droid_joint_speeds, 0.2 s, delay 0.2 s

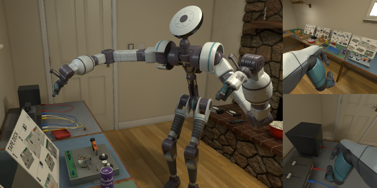R joints 101 77 -83 81 -128 86 -33, 684 -813 926, 43 -15 -89, -61 -77 -16, 14, tips 24 34 133, 26 82 135, 8 54 93. L joints 44 44 25 126 67 -98 46, 600 400 1120, 15 -56 -82, -97 -26 0, 13, tips 24 -34 133, 26 -82 135, 9 -54 93. Torso joints 439. Base. Camera 1680 711 1446, -79 -55 -28, -58 82 1

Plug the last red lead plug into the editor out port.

[0.02, 0.05, 0.03, 0.11, -0.01, 0.10, 0.00, 0.88, 0.000, 0.000, 0.000, 0.000, 0.000, 0.000, 0.000, 0.000, 0.000, 0.00, 0.00, 0.01, 0.00, 0.00, 0.00, 0.00, 0.89, 0.000, 0.000, 0.000, 0.000, 0.000, 0.000, 0.000, 0.000, 0.000, 0.000, 0.000, 0.000, 0.00]
